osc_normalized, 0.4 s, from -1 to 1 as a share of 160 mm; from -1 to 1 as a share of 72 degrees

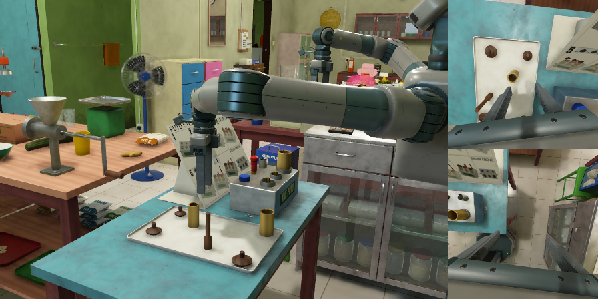R 505 -352 320, 0 0 -100, 0 -100 0, 128. L 620 320 128, -1 0 -100, 32 -95 0, 64. Base. Camera -25 1260 550, 50 -82 -26, -85 -53 2

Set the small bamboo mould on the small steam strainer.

[0.000, 0.002, 0.001, 0.000, 0.000, 0.000, -1.00, 0.036, 0.130, -0.114, 0.000, 0.000, 0.000, 0.00, 0.000, 0.000, 0.000]
